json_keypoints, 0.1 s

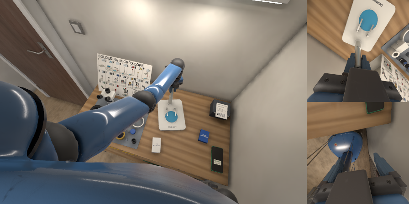R 136 -222 147, 5 0 -100, 0 -100 0, 94. L 659 63 185, 0 0 -100, -54 84 0, 21. Base. Camera 95 20 941, 49 15 -86, 30 -95 0
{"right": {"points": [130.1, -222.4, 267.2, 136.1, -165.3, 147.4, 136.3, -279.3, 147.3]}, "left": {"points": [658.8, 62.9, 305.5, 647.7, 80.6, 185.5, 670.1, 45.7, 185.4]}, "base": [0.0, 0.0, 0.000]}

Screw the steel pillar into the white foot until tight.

{"right": {"points": [130.1, -222.0, 267.3, 136.1, -165.0, 147.5, 136.3, -279.0, 147.5]}, "left": {"points": [658.8, 63.0, 305.2, 657.0, 78.7, 185.2, 661.0, 47.5, 185.1]}, "base": [0.2, 0.0, 0.000]}
